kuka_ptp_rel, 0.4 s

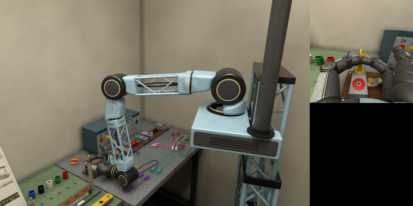R joints -1 90 5 103 20 -105 87, 762 -27 81, 95 -31 1, -31 -95 4, 0, tips 0 -12 160, 30 96 176, 0 8 162, -30 96 176. Torso joints 734. Base. Camera 78 1042 832, 26 -91 -32, -96 -28 1

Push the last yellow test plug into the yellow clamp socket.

PTP_REL {A1 0.00, A2 0.10, A3 -0.01, A4 -0.16, A5 -0.01, A6 0.10, A7 -0.03}
GRIP(23.5)
SET_thumb({thumb_x 0.0, thumb_y -29.0, thumb_z 10.5})
SET_index({index_x 0.0, index_y 21.6, index_z -14.8})
SET_middle({middle_x 0.0, middle_y 41.1, middle_z 17.4})
SET_ring({ring_x 0.0, ring_y 26.6, ring_z -18.5})
